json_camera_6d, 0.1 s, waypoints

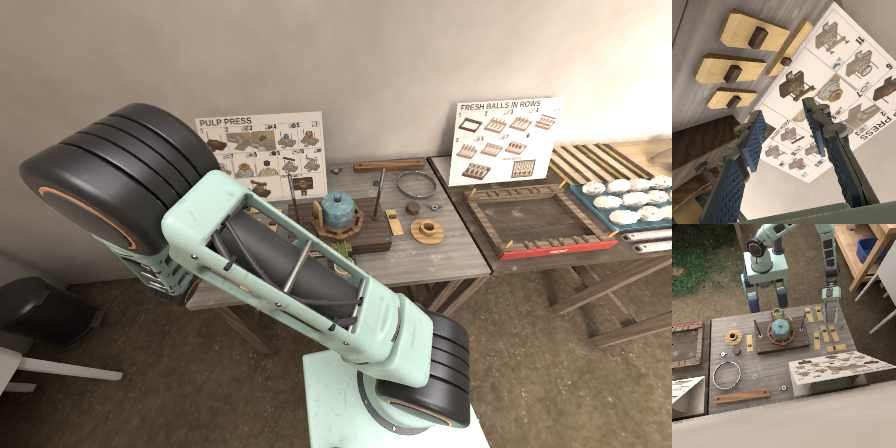R -294 -4 722, 6 -43 90, -81 -54 -21, 46. Base. Camera 669, 0 -63 -78
{"arm": {"position": [-0.294, -0.004, 0.722], "rotation": [-0.578, 0.720, 0.384, -0.814, -0.542, -0.209], "gripper": 0.046}, "base": [0.000, 0.000, 0.000]}

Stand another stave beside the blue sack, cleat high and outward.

{"arm": {"position": [-0.317, 0.011, 0.743], "rotation": [-0.163, 0.888, 0.429, -0.982, -0.104, -0.157], "gripper": 0.046}, "base": [0.000, 0.000, 0.000]}
